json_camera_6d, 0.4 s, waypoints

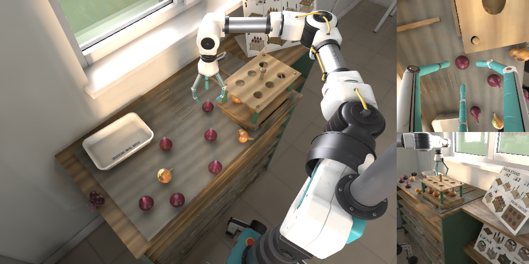R 41 -158 1133, 2 56 83, 6 83 -56, 77, tips 0 -45 200, 39 23 200, -39 23 200. Base. Camera 969, -1 -56 -83
{"arm": {"position": [0.041, -0.158, 1.133], "rotation": [0.998, -0.063, 0.019, 0.062, 0.826, -0.560], "gripper": 0.077, "thumb": [0.000, -0.045, 0.200], "index": [0.039, 0.023, 0.200], "middle": [-0.039, 0.023, 0.200]}, "base": [0.000, 0.000, 0.000]}

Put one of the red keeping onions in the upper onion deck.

{"arm": {"position": [0.042, -0.153, 1.140], "rotation": [0.998, -0.061, 0.023, 0.064, 0.827, -0.559], "gripper": 0.078, "thumb": [0.000, -0.044, 0.200], "index": [0.038, 0.023, 0.200], "middle": [-0.039, 0.022, 0.200]}, "base": [0.000, 0.000, 0.000]}
